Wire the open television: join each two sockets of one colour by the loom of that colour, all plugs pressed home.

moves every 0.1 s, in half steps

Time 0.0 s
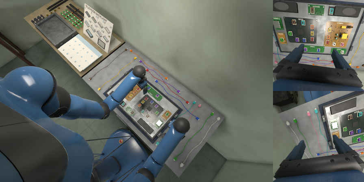C566 R544737279500600500438500578094e497702219 L493737356500600500438500578094e437701305

R500500500500500500480 L500500500500500500480
R510504504501502499500 L508502491499502499500
R526508510504504496460 L520506475496506499460
R545514517507506490500 L534512455493510499500
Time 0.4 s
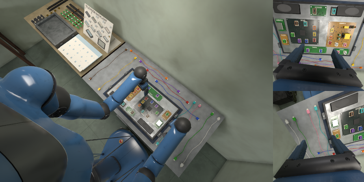C566 R548739281503600502440500580076e498702219 L496738353501600498440502580085e437701304

R560520523509508487460 L546516439493514499460
R572524526511510485469 L554518424490516499461
R578524528511512483474 L559516416486516501465
R580524528512512481500 L557512411487516502500
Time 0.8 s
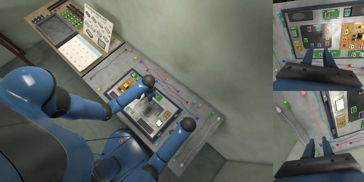C566 R564744286515599509446501584028e502701222 L508742335499599490450509586028e440701302

R580522528512510481500 L554508409487516502500
R578520528512510481500 L553506407487514502500
R575520525511510480500 L552504409486512503500
R567516521509508481500 L546502415487510505500
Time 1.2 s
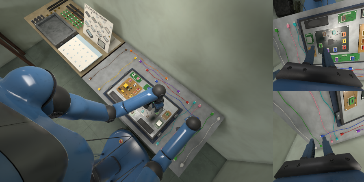C566 R579748291527595514452501588028e507699226 L518744318496598482458515590028e447699300

R557512518508506486500 L540500425492508503500
R544508514507506487500 L530500441493506502500
R532506510505504491500 L521500457493504502500
R519502506503502494500 L513498474
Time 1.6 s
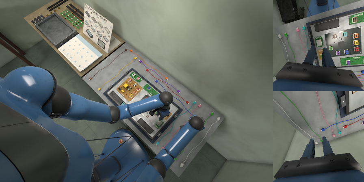C566 R590751295537591517456501590028e511698229 L525744303492597477462519591028e453698298

R506500503 L504498490499502499500
hold
hold
hold
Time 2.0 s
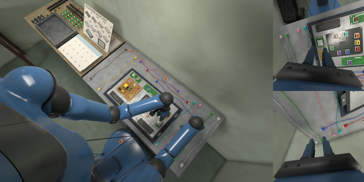C566 R590751295537591517456501590028e511697229 L526744303492597476463519591028e453697298

B500502501
B500509502
B500518504
B500527507
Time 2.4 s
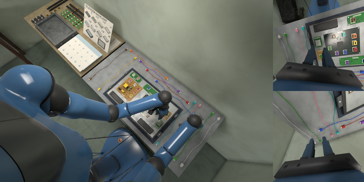C566 R587751299537591518455500589028e509697232 L523744307492597477462519591028e450697301

B500534510
B499542511
B499548512
B499552514
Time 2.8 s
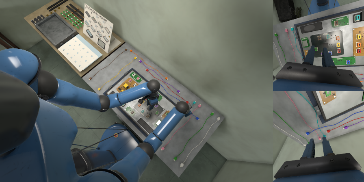C566 R572751321537591519452501588028e498697248 L507744326493597476459519589028e437697315

B500555515
B499558515
B499560516
B499560516
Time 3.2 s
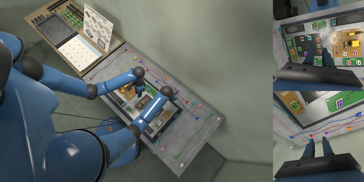C566 R551751347536591521448501585028e481697271 L486744349494597476455519587028e417697334

B499558516
B499555515
B499551514
B500546512
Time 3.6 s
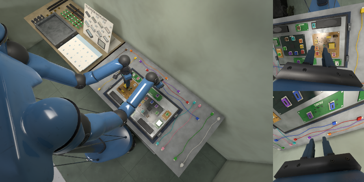C566 R530751371535591522444501583028e463697292 L465744370496597475451520585028e396697352

B500540511
B500533509
B500526507
B500518505
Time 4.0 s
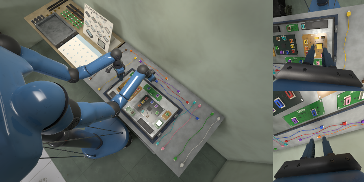C566 R518751384534591523442501582028e452697304 L453744381497597475449520584028e384697363

B500509502
B500504501
B500508502
B501518505
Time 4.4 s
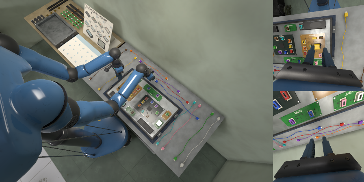C566 R516751386534591524442501581028e449697307 L451744383496597476448519583028e380697366

B502528507
B503537509
B504545511
B504551512
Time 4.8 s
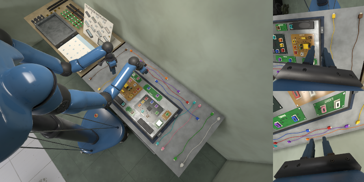C566 R503751400533591524439501580028e439697320 L439744396497597476446519582028e368697377

B504555513
B504558514
B504560515
B504561516
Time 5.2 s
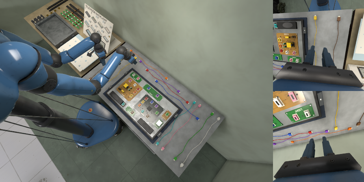C566 R481751424532591526436501577028e420697341 L417744417498597475443519580028e347697395

B504561516
B504560515
B504557514
B503553514
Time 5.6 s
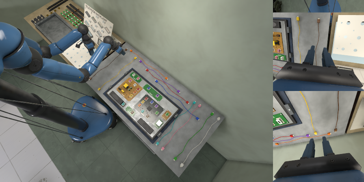C566 R453751451531591527432501574028e399697362 L389744440500597475439520577028e324697412

B503547512
B503540510
B503532508
B502524506
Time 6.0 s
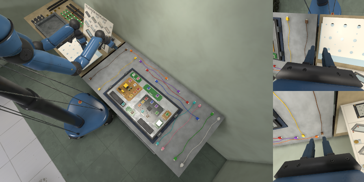C566 R437751465530591528430501572028e384697376 L373744452500597475436520575028e308697424

B501515504
B500507502
hold
hold
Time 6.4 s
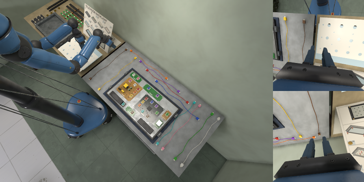C566 R434751467530591528430501571028e381697379 L371744454500597475436519574028e304697426

hold
hold
hold
B500500500
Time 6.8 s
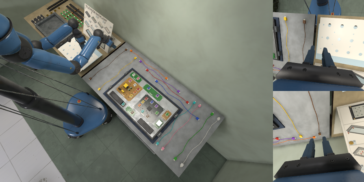C566 R435751467530591528430501571028e381697379 L371744454500597475436519574028e304697426

R500506500e500508500 L500506500e500508500
R501520499e500522500 L501520499e500522500
R503536497e500536500 L503536497e500536500
R500548500e500542500 L500548500e499542499
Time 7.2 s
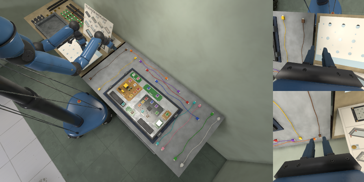C566 R435757467530591528430501571028e381702379 L371750454500597475436519574028e304702426

R499554501e500542500 L499552501e499542499
R499546501e500540500 L497546500e499540499
R500538500e500540500 L499540499e500540500
R499536499e500540500 L500538500e500540500
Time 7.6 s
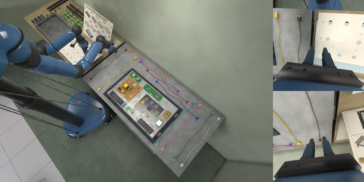C566 R435766467530591528430501571028e381711379 L371759454500597475436519574028e304711426

R499538499e500540500 L501538499e500540500
R500538500e500540500 L501536499e500540500
R500532500e500540500 L500530500e500540500
R500516500e500532500 L499518501e501530501
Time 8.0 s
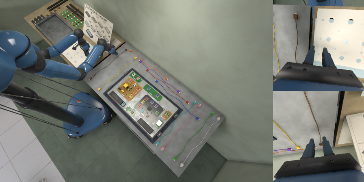C566 R435775467530591528430501571028e381720379 L371768454500597475436519574028e304720426

hold
hold
hold
hold
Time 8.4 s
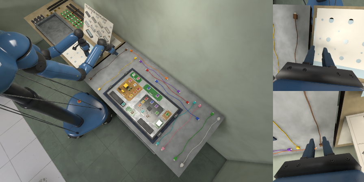C566 R435775467530591528430501571028e381722379 L371768454500597475436519574028e304721426

R500502500499500501500 L501500499
R493504499498500509500 L506496500501494501500
R481504496495502520500 L511490502503486503500
R470504494493502531500 L517486505503480503500
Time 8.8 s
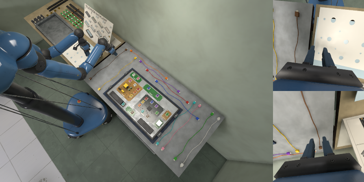C566 R433776467523594526430497572028e382721380 L372767454500597476432518571028e305721426

R463500493490502540500 L521482506504474504500
R457498490488502546500 L526480507504470504500
R451496488486500550500 L526478510504468504500
R447492486488498551500 L525476512504466504500
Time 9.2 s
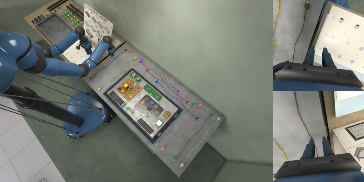C566 R423776465491598518435480573028e388717385 L377763456502598480418513555028e309719427

R444486484488498551500 L525472512504466504500
R441482481485498552500 L522472515504466501500
R441478478485498552500 L521470519503466500500
R434478477488498551500 L518466525503468497500
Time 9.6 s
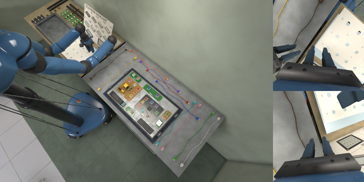C566 R409771460450586507447462576028e393713390 L383755460506599484405511529028e312717429

R430480476489496550500 L517464529504472496500
R430484476489496544500 L511464532501478493500
R433488479487498537500 L506466535500484492500
R443494482490498529500 L501472531500492492500
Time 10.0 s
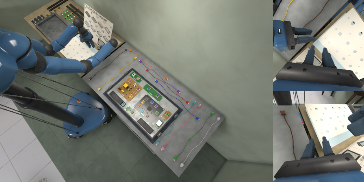C566 R394768455425566500458454578028e394713391 L385748467514598486402516515028e314716433

R459496489494498519500 L500480524501496493500
R477498492496498510500 L499490513501498496500
L500496503
hold
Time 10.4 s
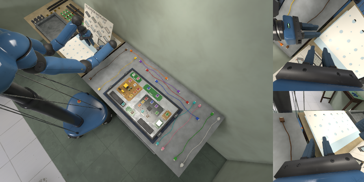C566 R390768454421561497461453579028e393713391 L385746470517598487403518513028e314715434

hold
B500496498
B499486492
B499473484
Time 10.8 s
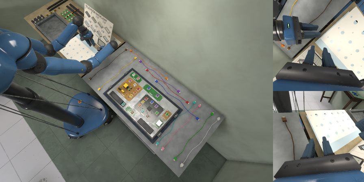C566 R393768451421562498462453580028e396713389 L389746467517598486403519515028e316715433

B498462478
B498457475
B497458476
B498466480
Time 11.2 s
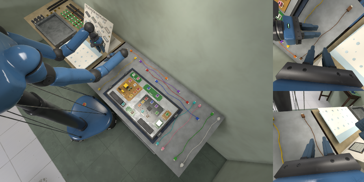C566 R414768435421561504467452582028e411713372 L411746450515598486404518521028e335715421

B499478487
B500492494
B504491492
B509478482
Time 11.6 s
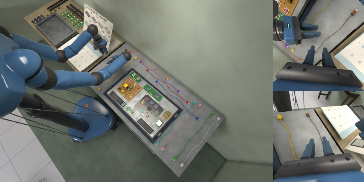C566 R421768428421561506470453583028e418713365 L418746444515598485405518525028e344715417

B513464473
B514458470
B513463474
B508476483
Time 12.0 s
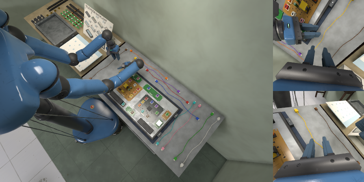C566 R448769412421560514478452585028e435713352 L447746428512598484407517533028e365715410

hold
hold
hold
R494498503
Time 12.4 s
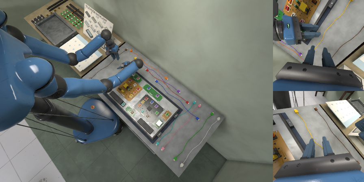C566 R444767414423562513477453585028e437713350 L442745430514598483408519533028e368715409

hold
hold
hold
L496498502
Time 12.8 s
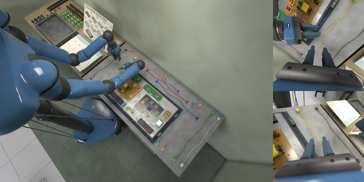C566 R448768412422561514478452585028e437713350 L447746428513598484407518533028e368715408

hold
hold
R482506502494496500500 L489502515500508497500 B500500500
R468514503489492500500 L481506529498518493500
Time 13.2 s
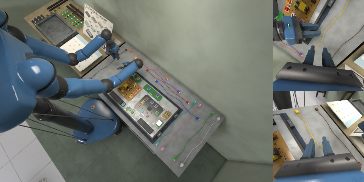C566 R443769413422562510476455586028e436713350 L443746431515597483409520537028e367715409

R446520505482486499500 L469510545497528489500
R428522507477482498500 L456512557498536487500
R412522506474480495500 L443516562501540484500
R405522505476480494500 L440518559502542483500
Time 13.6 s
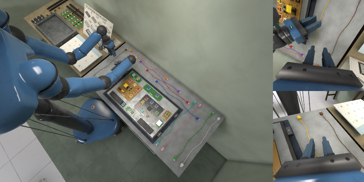C566 R428774414423563489463471588028e431712357 L434749443519595477426529560028e361718413

R407518501479480494500 L443520553505544483500
R412516498480480495500 L445522547508544483500
R416514496483480495500 L445526539511544483500
R416510496487482493500 L445526536512542484500
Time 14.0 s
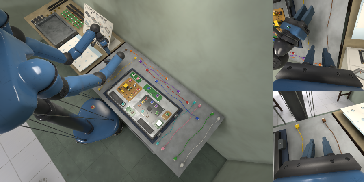C566 R408777414430563468449486585028e423710364 L421755453524594476454533582028e352721415

R418508495488482492500 L443528532513542482500
R416508493491482492500 L442528531515542481500
R418506495494482492500 L442530528515542481500
R423506492494484492500 L443530523513540482500
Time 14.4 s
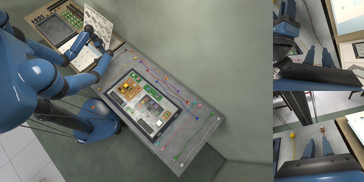C566 R389779413439565454437495577028e413711367 L408761460530592477487528595028e343723413

R433504493495486493500 L450526519512536484500
R445502492497488494500 L458520516511530485500
R457500493498492496500 L466516510511522488500
R470500494498494496500 L478510507508516491500
